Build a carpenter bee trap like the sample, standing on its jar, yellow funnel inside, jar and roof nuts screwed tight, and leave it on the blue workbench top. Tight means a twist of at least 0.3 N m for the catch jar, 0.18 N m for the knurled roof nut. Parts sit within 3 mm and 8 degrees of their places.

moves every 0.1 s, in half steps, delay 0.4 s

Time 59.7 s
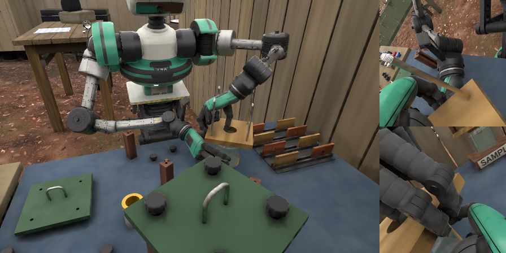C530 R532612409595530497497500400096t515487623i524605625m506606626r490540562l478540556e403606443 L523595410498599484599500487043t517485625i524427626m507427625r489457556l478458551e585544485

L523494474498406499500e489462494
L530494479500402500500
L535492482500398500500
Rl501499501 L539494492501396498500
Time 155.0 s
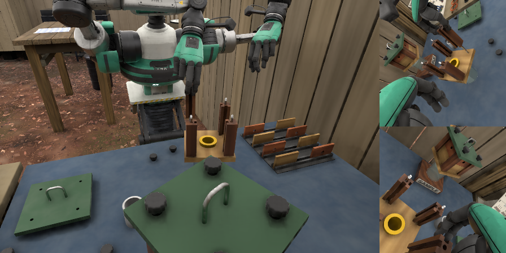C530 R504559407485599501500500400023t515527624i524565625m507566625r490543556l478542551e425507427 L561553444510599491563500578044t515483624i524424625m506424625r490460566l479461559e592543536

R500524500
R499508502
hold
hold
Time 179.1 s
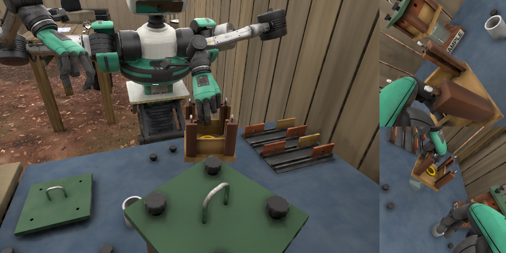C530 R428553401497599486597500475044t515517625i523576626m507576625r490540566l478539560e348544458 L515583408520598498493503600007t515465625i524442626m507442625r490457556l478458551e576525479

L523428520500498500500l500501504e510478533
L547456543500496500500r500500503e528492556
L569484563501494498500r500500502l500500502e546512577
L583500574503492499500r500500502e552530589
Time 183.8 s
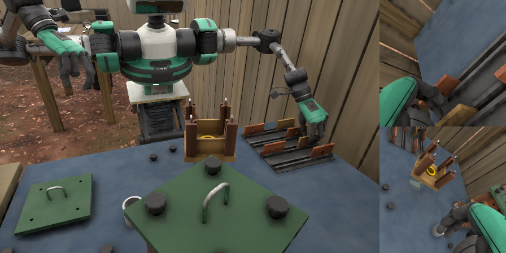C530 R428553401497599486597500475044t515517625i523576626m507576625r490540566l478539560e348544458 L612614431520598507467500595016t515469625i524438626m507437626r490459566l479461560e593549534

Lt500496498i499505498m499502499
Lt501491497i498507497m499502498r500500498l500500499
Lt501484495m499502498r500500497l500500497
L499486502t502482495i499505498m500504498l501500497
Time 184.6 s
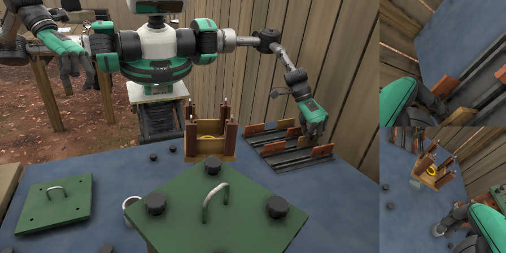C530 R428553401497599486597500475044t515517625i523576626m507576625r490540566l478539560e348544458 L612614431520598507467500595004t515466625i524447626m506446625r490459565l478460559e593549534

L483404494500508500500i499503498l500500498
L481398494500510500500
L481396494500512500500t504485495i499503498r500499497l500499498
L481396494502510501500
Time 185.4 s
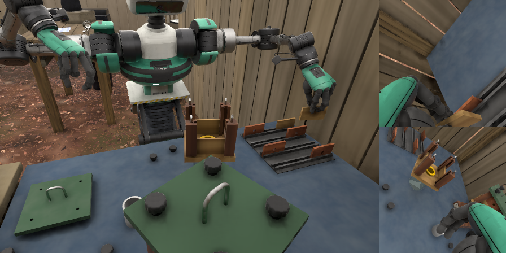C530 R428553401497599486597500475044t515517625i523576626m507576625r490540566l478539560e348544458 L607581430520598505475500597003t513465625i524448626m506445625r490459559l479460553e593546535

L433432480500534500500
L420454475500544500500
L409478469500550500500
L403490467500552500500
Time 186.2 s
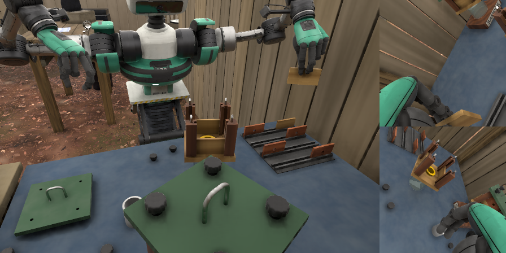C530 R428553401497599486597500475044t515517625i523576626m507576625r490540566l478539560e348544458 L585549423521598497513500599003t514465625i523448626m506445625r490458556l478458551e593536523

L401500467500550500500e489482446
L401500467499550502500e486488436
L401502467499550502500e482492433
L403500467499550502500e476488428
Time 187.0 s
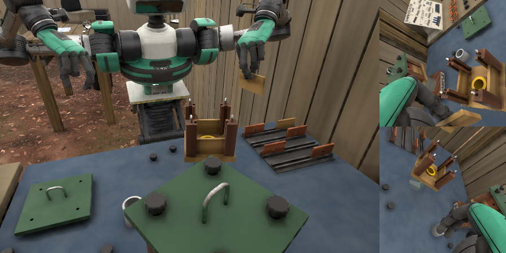C530 R428553401497599486597500475044t515517625i523576626m507576625r490540566l478539560e348543458 L542548409514598484577500563003t514465625i523448626m506445625r490457556l478458551e589530501

L413500471499542502500e448498428
L426506475500532500500e453494444
L451516483498522499500
L475518492499512502500
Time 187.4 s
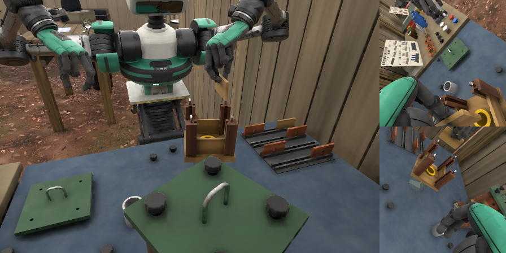C530 R428553401497599486597500475044t515517625i523576626m507576625r490540566l478539560e348544458 L521549402507598480596499529003t514465625i523448626m506445625r490457556l478458551e581528484

L492508497499504502500
L500502500
hold
hold
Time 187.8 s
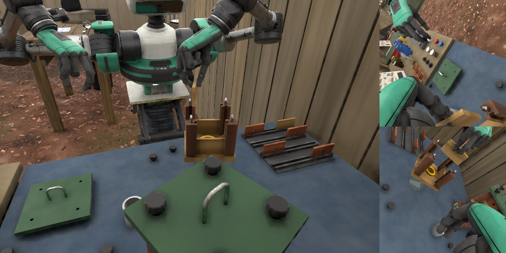C530 R428553401497599486597500475044t515517625i523576626m507576625r490540566l478539560e348544458 L505550397501598480600499504003t514465625i523448626m506445625r490457556l478458551e571528471

L499500502500494500500
L498502499502488501500
L498504499502486501500
L497506501501486503500
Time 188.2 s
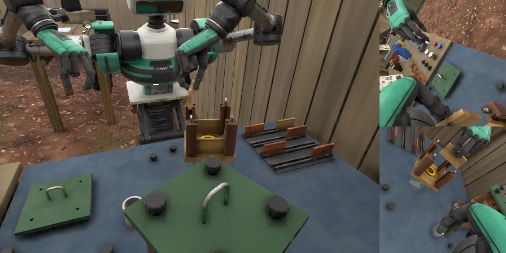C530 R428553401497599486597500475044t515517625i523576626m507576625r490540566l478539560e348544458 L504552396500598479600500502003t514465625i523448626m506445625r490457556l478458551e570529470

L497508501501486503500
L498512499502488501500
L500522500
L500528500500498500500
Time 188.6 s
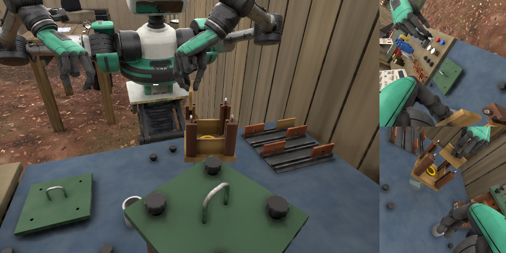C530 R428553401497599486597500475044t515517625i523576626m507576625r490540566l478539560e348544458 L504552396501598480600500508003t514465625i523448626m506445625r490457556l478458551e571528471

L500520500t506484495i500503498m500506497
L499508502
hold
hold
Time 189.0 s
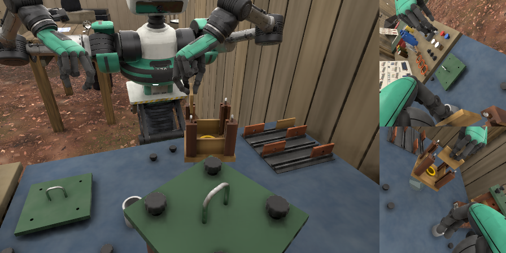C530 R428553401497599486597500475044t515517625i523576626m507576625r490540566l478539560e348544458 L503555396502598481599501517003t514465625i523448626m506445625r490457556l478458551e572529472

L500498500
hold
hold
L498500499501502498500
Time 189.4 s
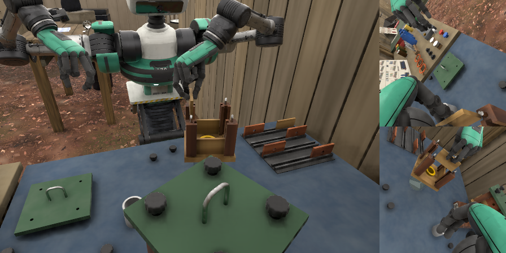C530 R428553401497599486597500475044t515517625i523576626m507576625r490540566l478539560e348544458 L503558396502598481599501517003t515465625i524448626m506445625r490457556l478458551e573531473

L499500497
L499502497501502498500
L501506498
L500508500
L502508501
L502508501
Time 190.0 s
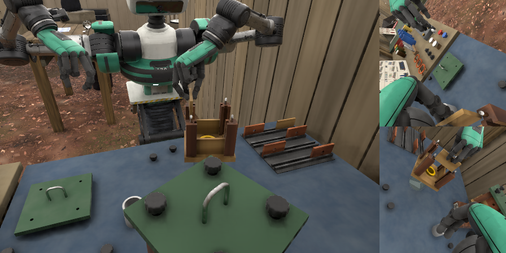C530 R428553401497599486597500475044t515517625i523576626m507576625r490540566l478539560e348544458 L503558396503598481599500516003t515465625i524448626m506445625r490457556l478458551e572530472

L500508500
hold
hold
hold
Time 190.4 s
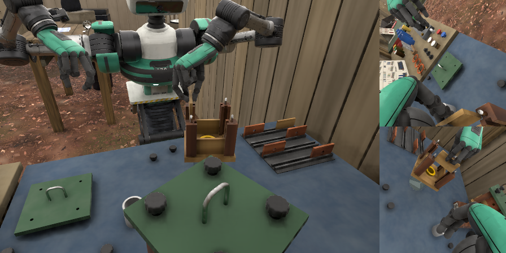C530 R428553401497599486597500475044t515517625i523576626m507576625r490540566l478539560e348544458 L503560396503598482599500515003t515465625i524448626m506445625r490457556l478458551e572531472

L499522502e503500503
L499544502
L500556500
L500558500
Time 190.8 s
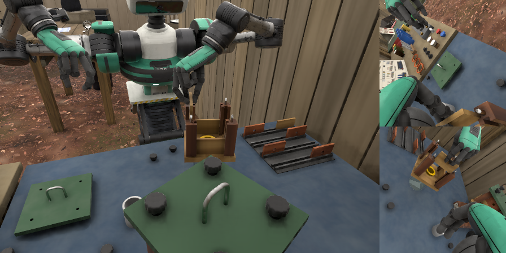C530 R428553401497599486597500475044t515517625i523576626m507576625r490540566l478539560e348544458 L503561396503598482599500515003t515465625i524448626m506445625r490457556l478458551e573532472

L500558500
L502558501
L499554502e506518502
L499544502e504512501
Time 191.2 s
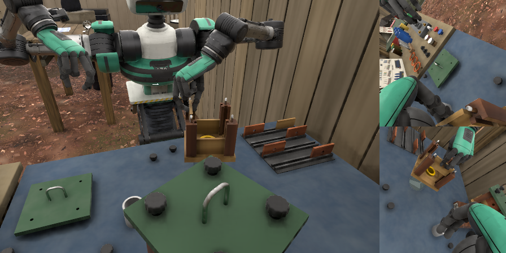C530 R428553401497599486597500475044t515517625i523576626m507576625r490540566l478539560e348543458 L503569396503598482599500515003t515465625i524448626m506445625r490457556l478458551e574534472

L500526500e502508501
L500508500
hold
hold
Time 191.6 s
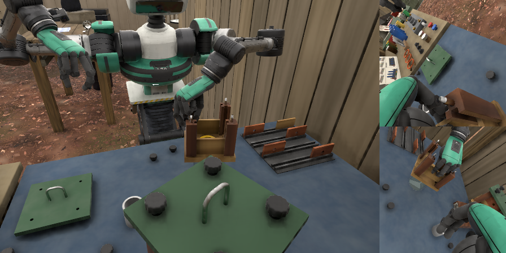C530 R428553401497599486597500475044t515517625i523576626m507576625r490540566l478539560e348544458 L503581396503598482599500515003t515465625i524448626m506445625r490457556l478458551e575539472

hold
hold
L500500500
hold
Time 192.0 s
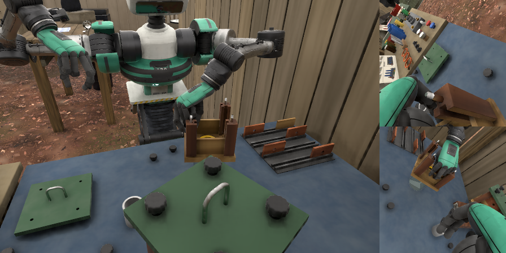C530 R428553401497599486597500475044t515517625i523576626m507576625r490540566l478539560e348544458 L503585396503598482599500515003t515465625i524448626m506445625r490457556l478458551e575540473

hold
L500502500500502500500t503492498i500501500m500503499
Lt501500500i500499500m500501500
Lt500501500m500499500
Lt500502500i500499501m500498500
Lt500501500i500494502m500497500
L500500500t500502500i500495501m500497500
Lt500506499i499488500m500491500r500501504l500501503
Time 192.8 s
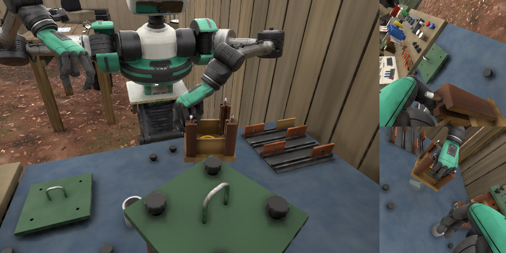C530 R428553401497599486597500475044t515517625i523576626m507576625r490540566l478539560e348544458 L503585396503598482599500514004t515466625i525447626m506445625r490457556l478458551e575540472

L500494500t500506499i499489499m500490500
L500470500t500504499i500489499m500494500r500503504l501502506
L500444500t500501500i500497499r500501505l500501503
L499424502r500501505l500500502
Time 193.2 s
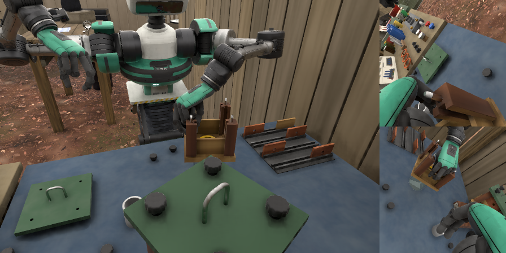C530 R428553401497599486597500475044t515517625i523576626m507576625r490540566l478539560e348544458 L503585396503598482599500514010t515468625i524443627m506442625r490457556l478458551e575540472

L499416502500498500500r500500504l500500502e492464499
L506414506500496500500m500500501e494460504
L519420513500490500500r500500502e503462516
L546442532500476500500r500500501l501500501e530472548
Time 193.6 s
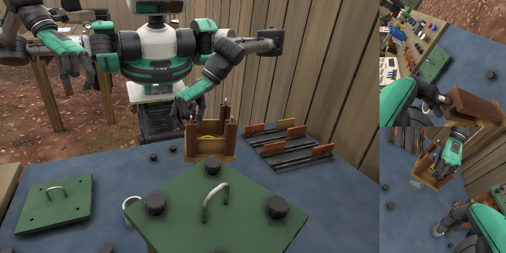C530 R428553401497599486597500475044t515517625i523576626m507576625r490540566l478539560e348544458 L503579396503598482599500514025t515473624i524432626m506434625r490460561l478460556e575538472

L571466551500464500500l501500501
L585478560500458500500
L587478561500456500500l500500501
L586478558500456500500
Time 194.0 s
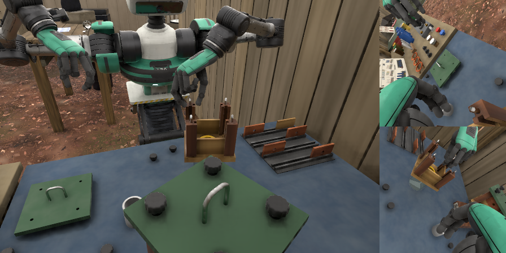C530 R428553401497599486597500475044t515517625i523576626m507576625r490540566l478539560e348544458 L505561397504598482598500518025t515473625i524433626m506434626r490460565l478460558e574531474

L584480558500456500500e531502595
L585484560500456500500
L587488561503454499500
L587492561503454499500
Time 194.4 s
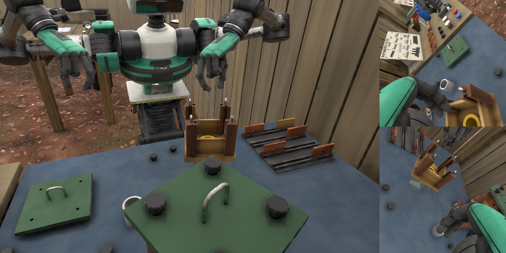C530 R428553401497599486597500475044t515517625i523576626m507576625r490540566l478539560e348543458 L522555408509598483589500546025t515473625i524433626m506434626r490460566l479460559e586529492

L587496561501456498500
L588502559501454498500
L586512558503454499500
L585528556503456499500
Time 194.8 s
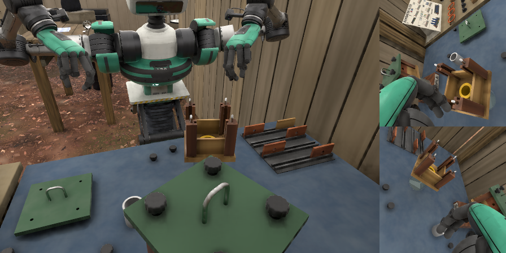C530 R428553401497599486597500475044t515517625i523576626m507576625r490540566l478539560e348544458 L541552421514598486569501573025t515473625i524433626m506434626r490460566l478460559e592532512

L581542553501460498500
L572558550501464498500
L565570545503468499500
L561576539503470499500e477542562
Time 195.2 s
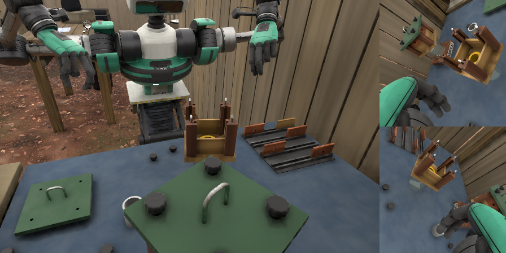C530 R428553401497599486597500475044t515517625i523576626m507576625r490540566l478539560e348544458 L560552434518598491540501592025t515473625i524433626m506434626r490460566l478460559e593540529

Re500500500 L559580539500470500500e474542559
L557582538500470500500
L555578537501472498500
L556584540503472499500
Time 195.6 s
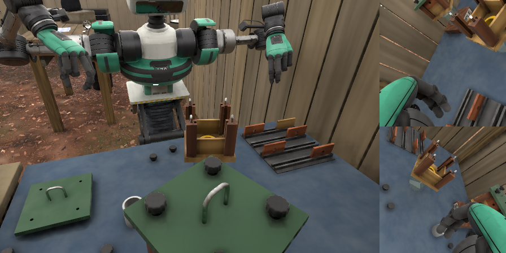C530 R428553401497599486597500475044t515517625i523576626m507576625r490540566l478539560e348544458 L576564445520598497514500599025t515473625i524433626m506434626r490460566l478460559e590549545

L557582538501472498500e468518544
L554580535500472500500e473514537
Re501502498 L547574530500474500500e478510527
L531562521501484498500
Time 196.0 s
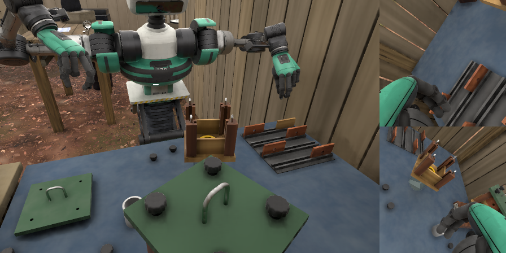C530 R428553401497599486597500475044t515517625i523576626m507576625r490540566l478539560e348544458 L588582453520598502492500600025t515473625i524433626m506434626r490460566l478460559e584556557

L513548511499494497500
L503530505
hold
hold
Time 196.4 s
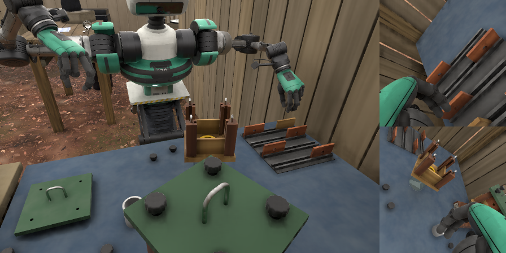C530 R428553401497599486597500475044t515517625i523576626m507576625r490540566l478539560e348544458 L600599460519598506472499596025t515473625i524433626m506434626r490460566l478460559e578559565

hold
hold
L500516500500498500500
L498534499500496500500
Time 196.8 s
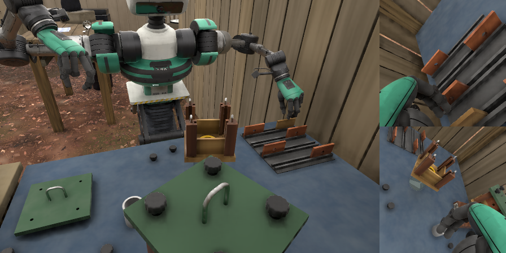C530 R428553401497599486597500475044t515517625i523576626m507576625r490540566l478539560e348544458 L601606462520598506469500595025t515473625i524433626m506434626r490460566l478460559e577559567

L498538499
Re500498500 L500532500e501504498
L500520500
hold
hold
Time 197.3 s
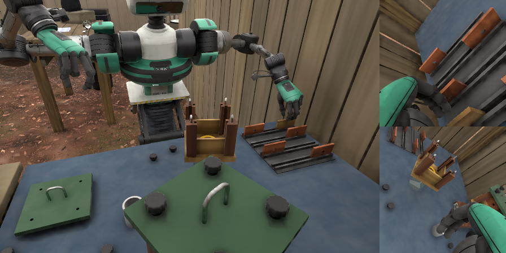C530 R428553401497599486597500475044t515517625i523576626m507576625r490540566l478539560e348544458 L601609462520598507468500595025t515473625i524433626m506434626r490460566l478460559e577558566

hold
Lt500494500i500506500m500506500
hold
Lt500494500i500507500m500506500
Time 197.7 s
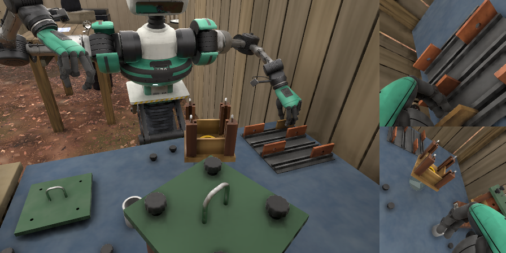C530 R428553401497599486597500475044t515517625i523576626m507576625r490540566l478539560e348544458 L601614462520598507467500595025t515473625i524433626m506434626r490460566l478460559e578559566

Lt500495500i500507500m500506500
Lt500495500i500507500m500506500
Lt500495499i500507499m500506499
Lt500499499
Lt501494498r500500499
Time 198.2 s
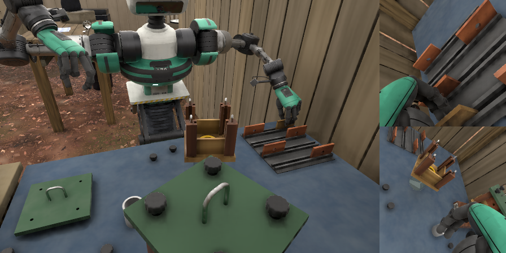C530 R428553401497599486597500475044t515517625i523576626m507576625r490540566l478539560e348544458 L601614462520598507467500595013t515468625i524439626m506440626r490460566l478460559e578559566

Lt501489497i499504498m500503498r500500497l501500498
Lt501485496i498505498m499504498
L500486500t501487496r500500497l501500497
L500462500i498507498m499506497r500500497
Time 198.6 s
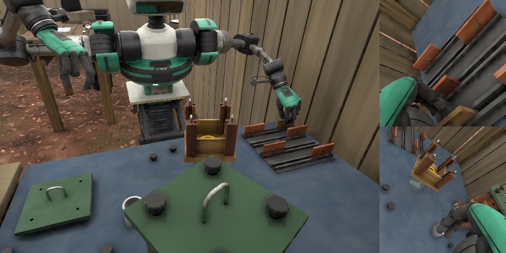C530 R428553401497599486597500475044t515517625i523576626m507576625r490540566l478539560e348544458 L601614462520598507467500595005t515466625i524445626m506445626r490460566l478460559e578559566

L495442496500504500500i499508497l501500498
L485430489500510500500r500500497l500500498e505504491
L475422479500518500500
L468416470500524500500i498506498r500499497l500500498
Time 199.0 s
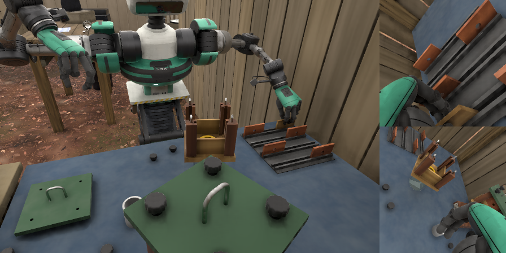C530 R428553401497599486597500475044t515517625i523576626m507576625r490540566l478539560e348544458 L601613462520598507467500595004t515463624i524445626m506445626r490460563l479460557e578559566

L463414466502528501500
L460410463502530501500r500499498l500499498
L460410463500530500500e531486451
L462410464500530500500e532482449
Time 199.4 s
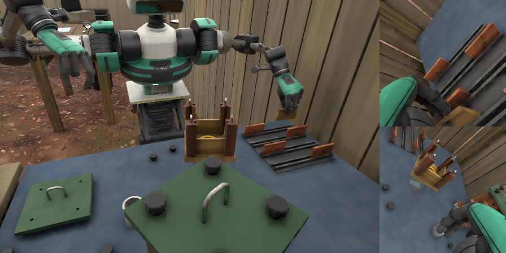C530 R428553401497599486597500475044t515517625i523576626m507576625r490540566l478539560e348543458 L598599459520598505474501597003t514464624i524446626m506445626r490460560l479460554e579559565

L461412466500530500500t502488496r500499499l500499499e529476444
L462412464500530500500
L458414461499532502500
L451422456499532502500r499499499
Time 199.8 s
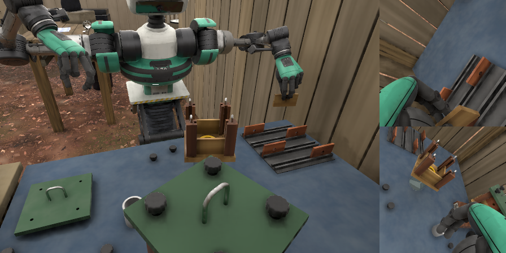C530 R428553401497599486597500475044t515517625i523576626m507576625r490540566l478539560e348544458 L590580452521598501496500600003t514464624i524445626m506445625r490459557l478459552e585555556

L445434450500538500500
L440450446500546500500
L437468443500552500500
L434482440500556500500
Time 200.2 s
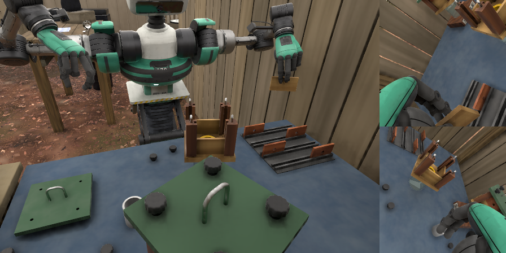C530 R428553401497599486597500475044t515517625i523576626m507576625r490540566l478539560e348544458 L581561444521598496519500598003t515464624i524445626m506445625r490458557l478458551e590549544

L431492435500556500500
L428498432497556501500e493466420
L427500433497556501500e488470416
L431498437498558499500e481472411
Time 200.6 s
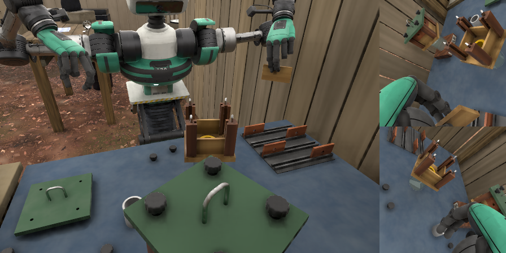C530 R428553401497599486597500475044t515517625i523576626m507576625r490540566l478539560e348544458 L568550432518598490550499587003t515464624i524445626m506445625r490458556l478458551e593539529

L434500438500556500500
L439500442499554502500
L439500442497550501500
L438500441498546499500
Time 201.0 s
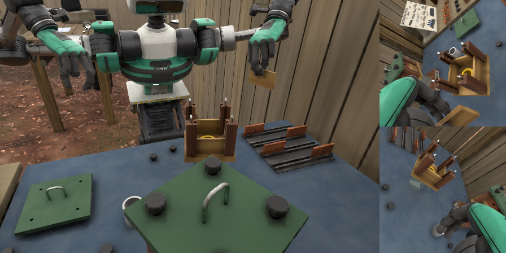C530 R428553401497599486597500475044t515517625i523576626m507576625r490540566l478539560e348544458 L553549418513598484581500559003t515464624i524445626m506445625r489458556l478458551e592532511

L445506450500536500500
L463518466500524500500
L482518484498512499500e488500479
hold
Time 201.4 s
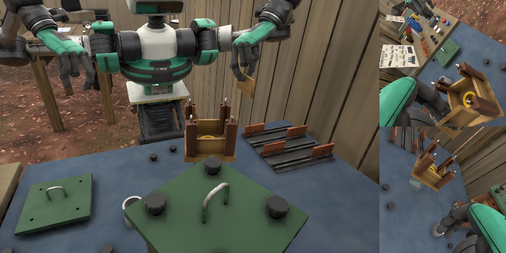C530 R428553401497599486597500475044t515517625i523576626m507576625r490540566l478539560e348544458 L539549405504598480598500522003t515464624i524445626m506445625r489458556l478458551e585529491

L501500503
L501500503500500500500
hold
hold
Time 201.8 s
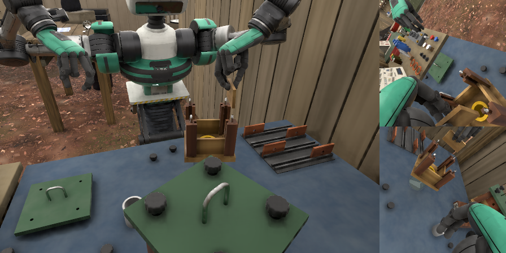C530 R428553400497599486597500475044t515517625i523576626m507576625r490540566l478539560e348544458 L530552397501598480600500502003t515464624i524445626m506445625r489458556l478458551e578529479

L500510500503498505500
L500520500504498508500
L500530500502498507500
L500532500
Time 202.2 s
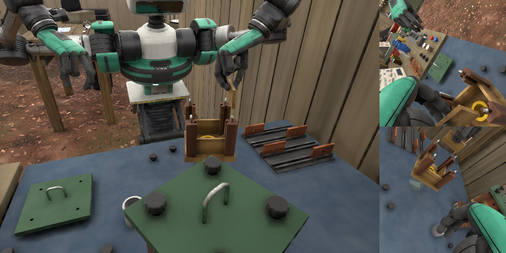C530 R428553401497599486597500475044t515517625i523576626m507576625r490540566l478539560e348544458 L530552397500598479600500502003t515464624i524445626m506445625r489458556l478458551e578529479

L500522500
hold
hold
Li498508497r500499500
